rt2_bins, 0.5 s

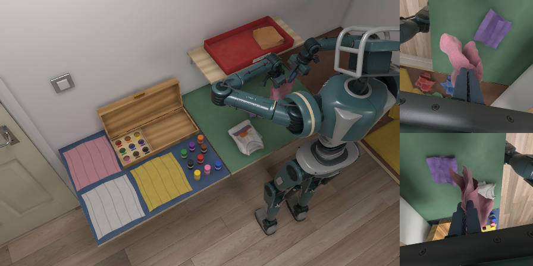R 373 9 316, -4 33 -94, -99 -16 -2, 4. L 360 95 321, 5 -32 -95, 99 15 0, 2. Base. Camera -501 871 1570, 50 -21 -84, -37 -93 2

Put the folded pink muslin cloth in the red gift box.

0 147 131 181 128 121 128 241 147 131 181 129 121 127 255 128 128 128
